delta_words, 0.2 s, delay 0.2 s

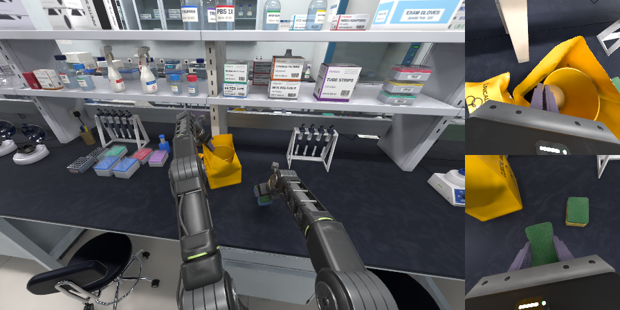R 145 626 567, -12 84 53, 98 0 21, 49. L -116 543 824, 33 85 41, 80 -3 -60, 4. Camera 715, 0 58 81, 100 0 0

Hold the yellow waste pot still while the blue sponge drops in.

R left 4 up 20 away 4 tipaway 3 tipleft 1 close 1 L right 1 up 1 near 7 tipaway 0 open 1
